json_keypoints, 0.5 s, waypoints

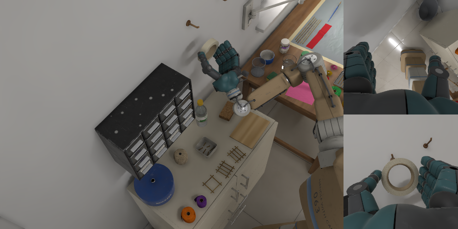R 359 -719 557, 33 -80 50, -70 -57 -44, 103, tips 0 -66 181, 43 63 184, 14 63 184, -14 63 184, -43 63 184. L 653 241 276, 0 0 -100, 0 -100 0, 156, tips 0 97 180, 43 -93 183, 14 -93 183, -14 -93 183, -43 -93 183. Camera 487 267 1653, 6 -54 -84, -99 9 -12
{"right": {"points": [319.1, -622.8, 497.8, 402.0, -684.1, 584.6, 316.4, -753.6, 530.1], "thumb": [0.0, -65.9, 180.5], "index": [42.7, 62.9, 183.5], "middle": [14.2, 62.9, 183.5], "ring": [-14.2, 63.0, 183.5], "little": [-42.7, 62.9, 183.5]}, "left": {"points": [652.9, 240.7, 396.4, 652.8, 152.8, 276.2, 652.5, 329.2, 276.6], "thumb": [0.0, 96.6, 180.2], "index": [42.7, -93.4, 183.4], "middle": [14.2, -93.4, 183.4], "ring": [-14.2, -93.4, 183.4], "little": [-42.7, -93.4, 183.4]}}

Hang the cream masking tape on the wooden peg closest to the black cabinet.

{"right": {"points": [349.8, -628.8, 553.0, 402.8, -702.5, 648.3, 327.8, -753.5, 589.2], "thumb": [0.0, -49.0, 180.7], "index": [42.7, 55.7, 183.7], "middle": [14.2, 55.7, 183.7], "ring": [-14.2, 54.8, 183.7], "little": [-42.7, 54.7, 183.7]}, "left": {"points": [653.1, 240.9, 396.3, 653.1, 152.8, 276.2, 652.8, 329.2, 276.3]}}
